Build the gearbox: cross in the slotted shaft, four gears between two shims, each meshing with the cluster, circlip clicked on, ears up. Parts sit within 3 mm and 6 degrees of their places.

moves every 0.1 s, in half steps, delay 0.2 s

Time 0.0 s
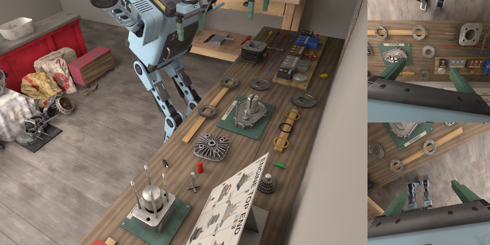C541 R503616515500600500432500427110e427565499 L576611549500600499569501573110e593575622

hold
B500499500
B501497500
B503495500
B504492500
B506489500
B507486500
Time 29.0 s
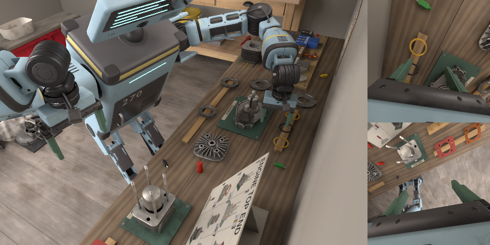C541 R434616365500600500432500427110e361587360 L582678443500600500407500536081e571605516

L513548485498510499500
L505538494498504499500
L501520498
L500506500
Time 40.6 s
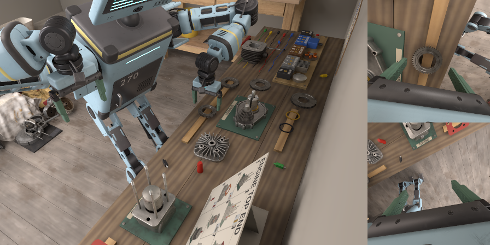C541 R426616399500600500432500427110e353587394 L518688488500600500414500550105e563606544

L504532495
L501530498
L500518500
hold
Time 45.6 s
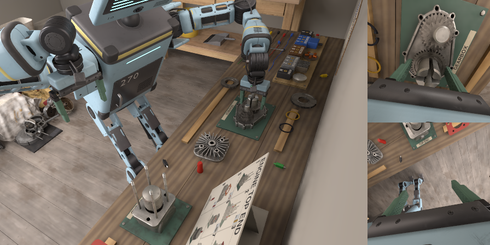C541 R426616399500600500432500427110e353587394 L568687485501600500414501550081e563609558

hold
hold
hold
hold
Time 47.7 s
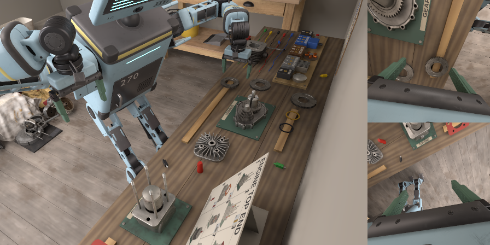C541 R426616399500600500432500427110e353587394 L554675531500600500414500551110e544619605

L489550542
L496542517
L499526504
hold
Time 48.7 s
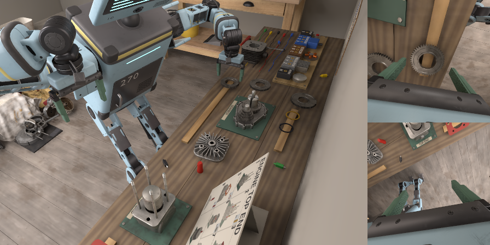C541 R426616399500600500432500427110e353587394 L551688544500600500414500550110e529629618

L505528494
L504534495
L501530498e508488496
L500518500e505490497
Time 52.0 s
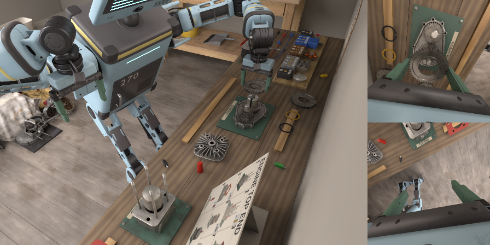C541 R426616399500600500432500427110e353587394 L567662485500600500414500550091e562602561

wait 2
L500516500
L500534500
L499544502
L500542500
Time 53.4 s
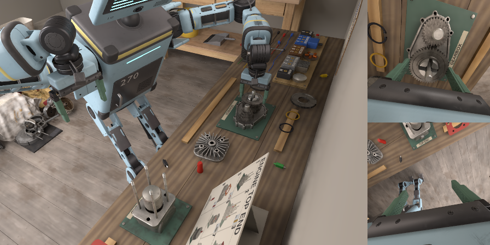C541 R426616399500600500432500427110e353587394 L568679485500600500414500550091e563608560

L497516500499500502500
hold
hold
hold
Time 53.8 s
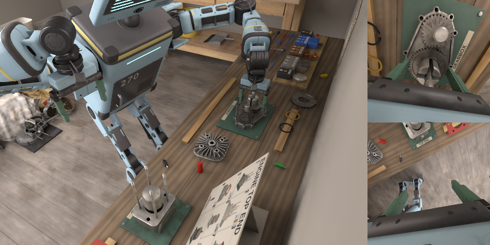C541 R426616399500600500432500427110e353587394 L568685485500600500413500550091e563610559

L497500500500500500512
hold
hold
hold
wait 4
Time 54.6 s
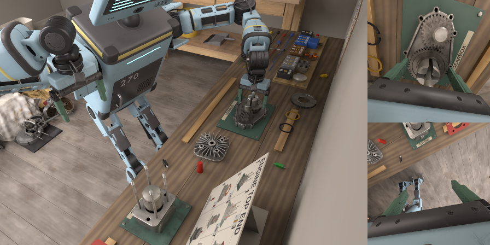C541 R426616399500600500432500427110e353587394 L567685485500600500413500550103e563610559

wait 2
L501482498
L501460498
L502432501
L504416508
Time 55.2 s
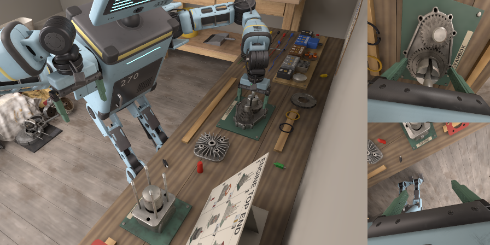C541 R426616399500600500432500427110e353587394 L567683485500600500413500550103e563610559

L513422534
L525440564e485482563
L534472585
L536500594502500501507
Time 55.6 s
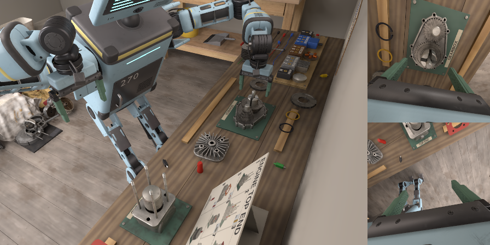C541 R426616399500600500432500427110e353587394 L569668488500600499414501550103e562605564

L538522596
L538532593
L535542590
L534548588
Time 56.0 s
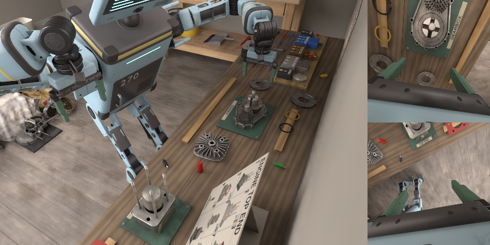C541 R426616399500600500432500427110e353587394 L576666508500600500414500550110e557608582

L533550586
L533550586
L530554577
L525560561
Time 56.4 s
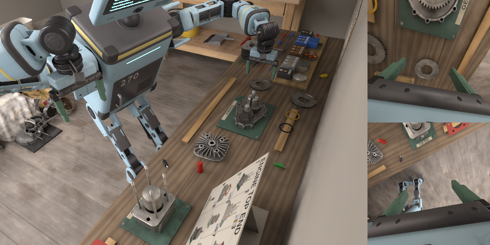C541 R426616399500600500432500427110e353587394 L584676527500600500414500550110e551616596

L515556538
L506544515
L500522503
L500506500
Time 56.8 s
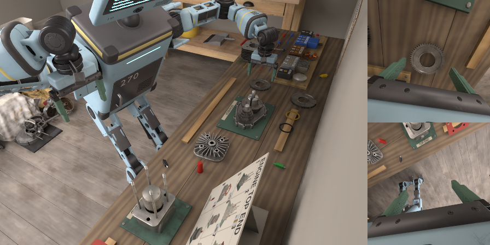C541 R426616399500600500432500427110e353587394 L589688541500600500413500550110e546620603

hold
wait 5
L500500497
hold
L500500500
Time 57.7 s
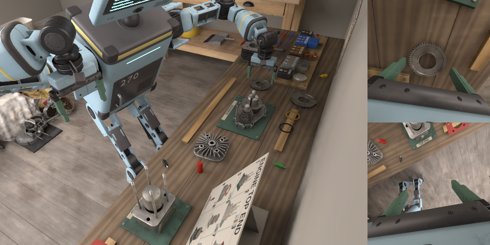C541 R426616399500600500432500427110e353587394 L589691541500600500413500550110e546620603

hold
L500502500
L503514497
L504528495
L503534497
L501530498
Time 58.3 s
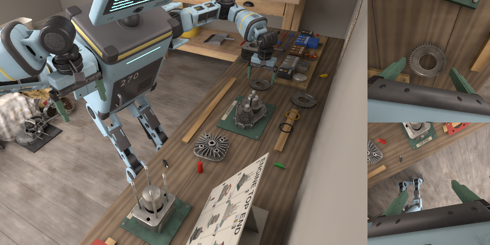C541 R426616399500600500432500427110e353587394 L589692540500600500414500550110e547620602

L500518500
hold
hold
L500498500500500500477
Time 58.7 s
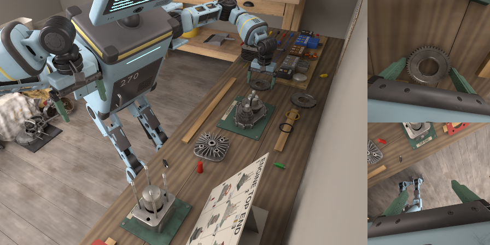C541 R426616399500600500432500427110e353587394 L590698540500600500413500550110e548621600

hold
hold
hold
hold
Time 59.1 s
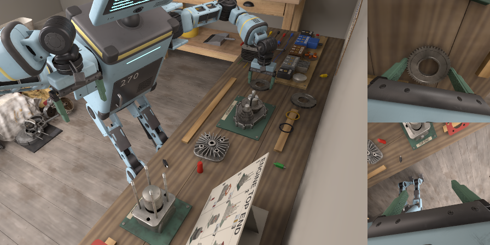C541 R426616399500600500432500427110e353587394 L590698540500600500413500550101e548621600

hold
L500484497
L498464493
L491440477e503486500
L483426458e510480490
L477428437e519478474
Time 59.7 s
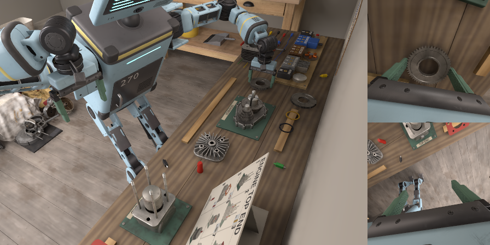C541 R426616399500600500432500427110e353587394 L590695539500600500413500550101e548620601

L470438426e526478462
L468440419e526472452
L468440419e527468448
L468442419e526468446
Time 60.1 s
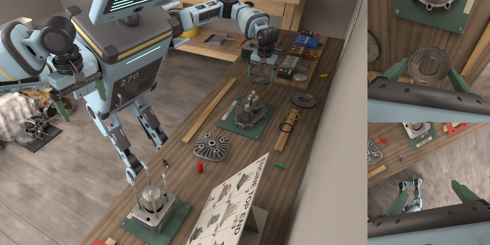C541 R426616399500600500432500427110e353587394 L585680527500600500414500550101e551616595

L467446421e523466444
L466452415
L466462412
L464474411
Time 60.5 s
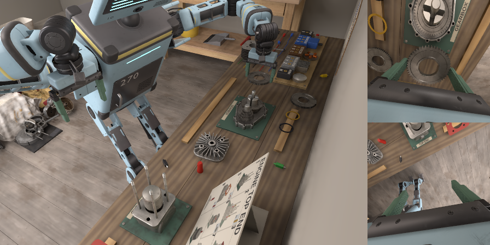C541 R426616399500600500432500427110e353587394 L577668509500600500414500550101e557609583

L463484416
L472492436e508482442
L481494456498500499500e503484461
L492496478
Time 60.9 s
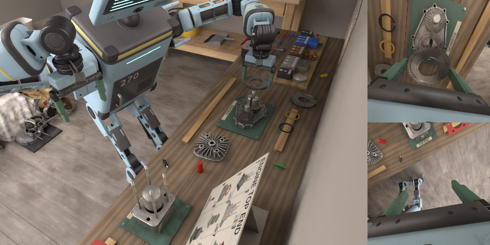C541 R426616399500600500432500427110e353587394 L570662491500600501414499550101e561603566

hold
hold
hold
hold
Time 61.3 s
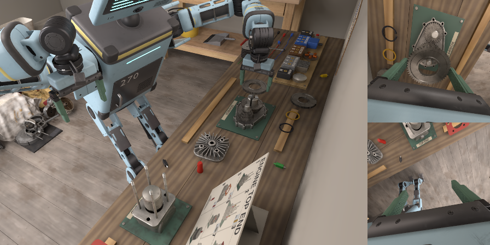C541 R426616399500600500432500427110e353587394 L567662484500600500413500550101e562601561

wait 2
L499512502
L497530500
L498542499
L498542499
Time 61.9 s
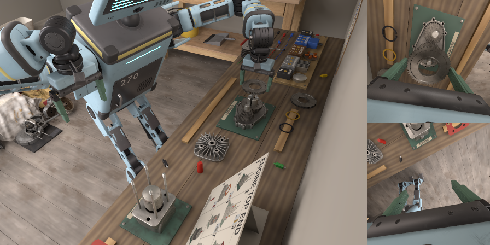C541 R426616399500600500432500427110e353587394 L567663485500600500414500550101e562602561

L500532500
L500522500
L500516500
L497516500
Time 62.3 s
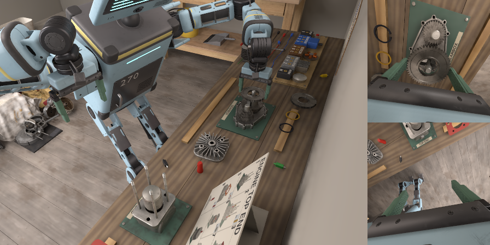C541 R426616399500600500432500427110e353587394 L567672484500600500414500550101e563606560

L498520499
L498528499
L497530500e501508496
L497526500e501504496
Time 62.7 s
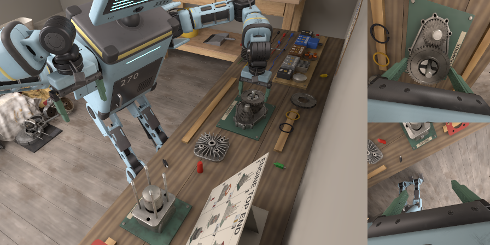C541 R426616399500600500432500427110e353587394 L567676485501600500413501550101e563607560

L497514500
hold
hold
L498500499499500502510
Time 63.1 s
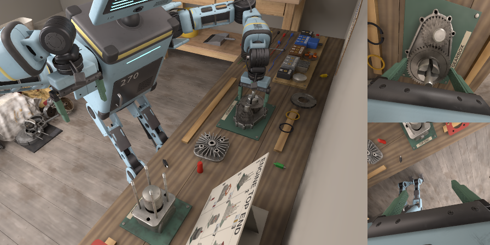C541 R426616399500600500432500427110e353587394 L567682485501600500413501550101e563609559

hold
hold
hold
hold
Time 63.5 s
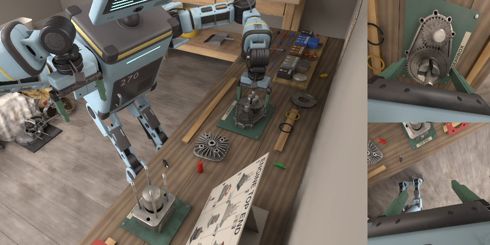C541 R426616399500600500432500427110e353587394 L567682484500600499413500550110e563609559

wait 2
L500482500
L500462500
L504436501
L513420506
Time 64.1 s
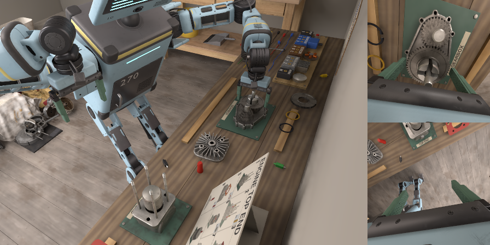C541 R426616399500600500432500427110e353587394 L567681484500600499413500550110e563609559

L542430519
L571456533503500500500e495488519
L589484539e497500516
L594506540500500500460e499506514
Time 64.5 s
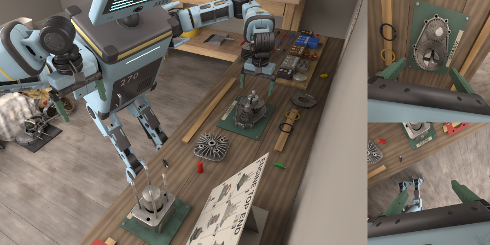C541 R426616399500600500432500427110e353587394 L571666486500600499414501550110e562604563

L591526541500500500460
L591534541500500500460
L588542538500500500460
L586546537501500498473
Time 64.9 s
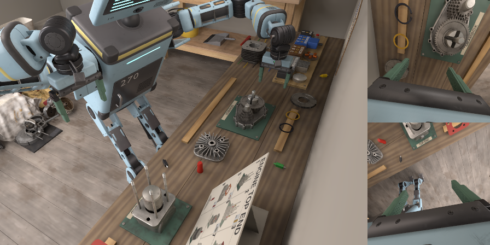C541 R426616399500600500432500427110e353587394 L591666495500600500413500550089e562605566

L585546536
L583548537
L576556534
L562560528
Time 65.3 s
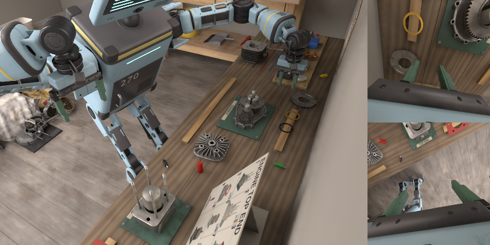C541 R426616399500600500432500427110e353587394 L610675504499600500413499550047e563611563

L537554515
L515542504
L501524498
L498508499
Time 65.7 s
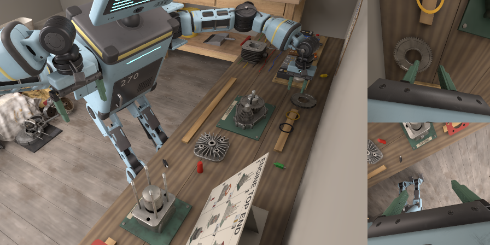C541 R426616399500600500432500427110e353587394 L623687510500600500413499550047e564618556

hold
hold
hold
L504514498
L508526496
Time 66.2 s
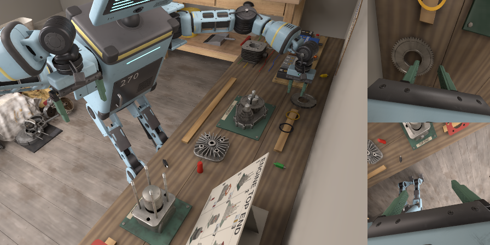C541 R426616399500600500432500427110e353587394 L624690510500600500413500550047e564619556

L507532498
L503528500
L500518500
hold
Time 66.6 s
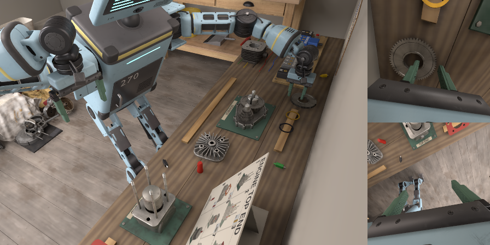C541 R426616399500600500432500427110e353587394 L625696509500600501413500550047e564622553

hold
L500500500499500502472
hold
hold
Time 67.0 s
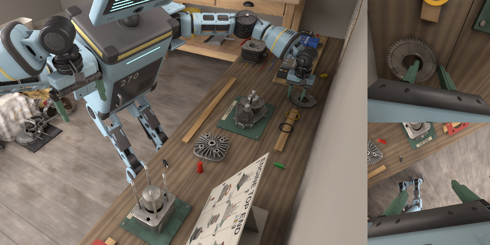C541 R426616399500600500432500427110e353587394 L625697509500600500413500550047e564623553

hold
hold
hold
L499484502e499482504
L496464499
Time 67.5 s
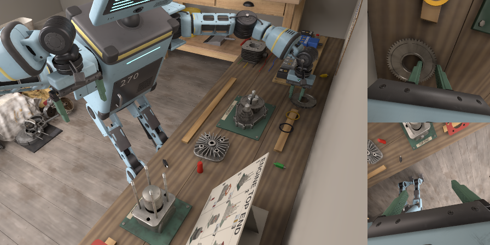C541 R426616399500600500432500427110e353587394 L625697509500600500413500550033e564623552

L482438490500500497500
L462422487
L443420484
L430428479
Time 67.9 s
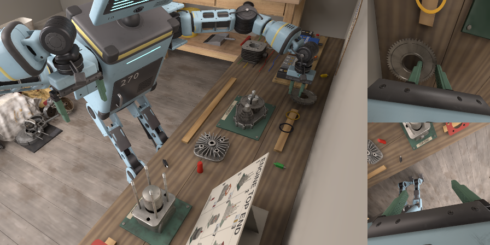C541 R426616399500600500432500427110e353587394 L622689508500600501413500550033e564619555

L424434476
L422434475
L421436477
L416440473
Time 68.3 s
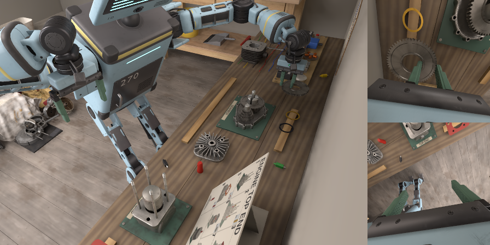C541 R426616399500600500432500427110e353587394 L606674504500600501414500550033e563610565

L412454472e492476516
L408466471e494480511
L405480471e496486505
L403488470e499490494
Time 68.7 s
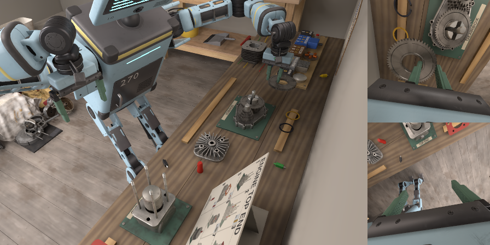C541 R426616399500600500432500427110e353587394 L588663498500600500414500550033e561605570

L408494471e500490490
L413494473e501490486
L432494478e501490486
L456494485498500499500e500490490
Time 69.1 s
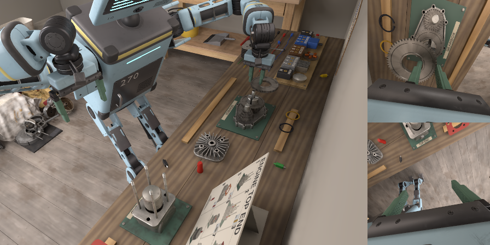C541 R426616399500600500432500427110e353587394 L567661492500600501414499550033e561603569

L478496492
hold
hold
hold
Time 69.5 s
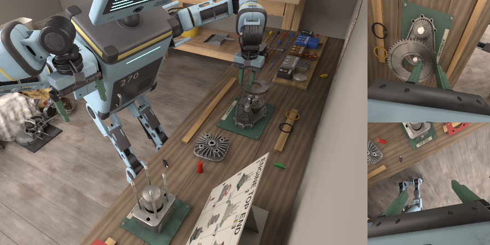C541 R426616399500600500432500427110e353587394 L559661489500600500413499550033e561601566

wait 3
L500512500
L500528500
L499542502498500499500
L497544500
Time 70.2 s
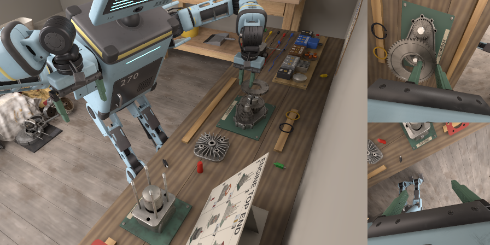C541 R426616399500600500432500427110e353587394 L559663489500600500414500550033e561602566

L497534500
L500522500
L500516500
L500512500
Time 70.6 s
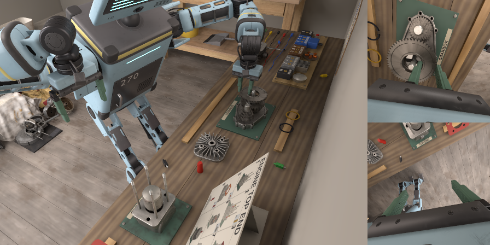C541 R426616399500600500432500427110e353587394 L559672489500600500414500550033e562605565

L500506500
L500500500
hold
hold
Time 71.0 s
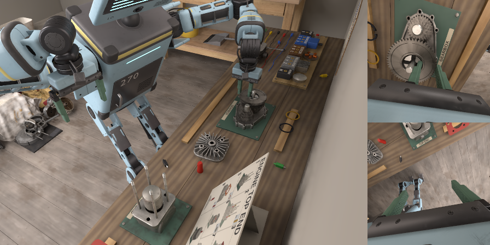C541 R426616399500600500432500427110e353587394 L559675489500600500413500550033e562607565

L500502500500500500510
L500502500500500500505
L499502502
hold
L500502500
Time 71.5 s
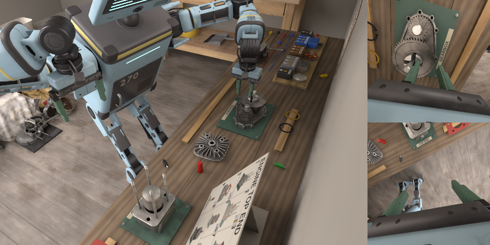C541 R426616399500600500432500427110e353587394 L559674490500600500414500550038e562607565

hold
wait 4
L500484500e497484500
L504464498e496478502
L519440495
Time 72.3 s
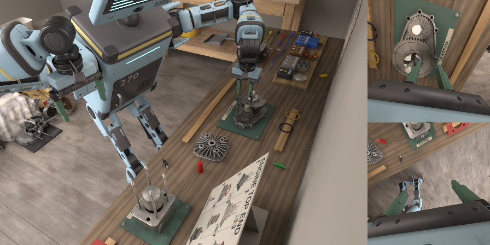C541 R426616399500600500432500427110e353587394 L559674490500600500413500550038e562607565

L539432490
L566456482
L590492475500500500540
L600518473501500498540
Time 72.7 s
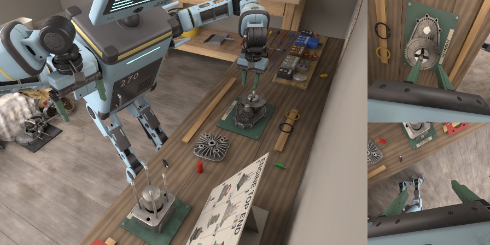C541 R426616399500600500432500427110e353587394 L565662488500600499414500550038e561602565

L601528474501500498540e508510449
L594540476500500500530e506512448
L591550477e507524444
L589558477
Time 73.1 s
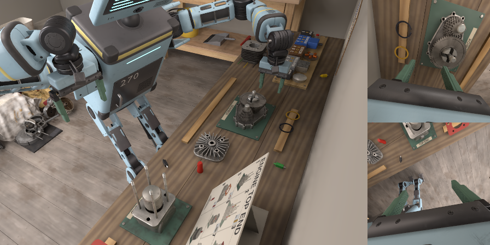C541 R426616399500600500432500427110e353587394 L586665483500600500413500550074e563604557

L586562477
L573570480
L557572484
L533562491
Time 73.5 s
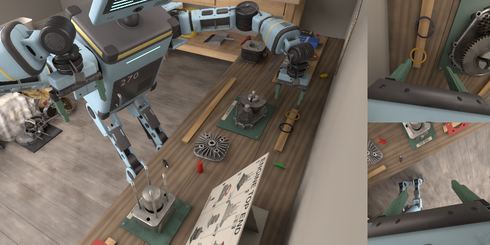C541 R426616399500600500432500427110e353587394 L605678478499600500413499550082e564611543

L513548497
L503526500
L500510500
hold
